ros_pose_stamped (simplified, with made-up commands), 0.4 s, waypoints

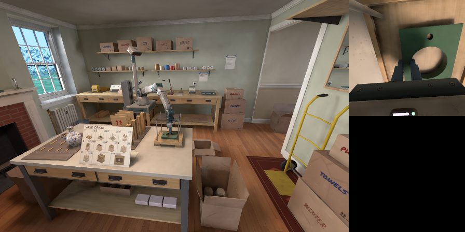R 508 -484 60, -2 -1 -100, 0 -100 1, 15. Base. Camera 732 -1694 725, -14 92 -36, 99 14 -2
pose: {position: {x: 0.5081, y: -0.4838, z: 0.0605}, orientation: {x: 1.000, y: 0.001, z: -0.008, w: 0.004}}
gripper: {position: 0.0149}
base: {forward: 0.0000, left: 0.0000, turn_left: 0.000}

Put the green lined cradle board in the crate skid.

pose: {position: {x: 0.5080, y: -0.4839, z: 0.0558}, orientation: {x: 1.000, y: -0.004, z: -0.005, w: 0.005}}
gripper: {position: 0.0362}
base: {forward: -0.0003, left: 0.0000, turn_left: 0.000}
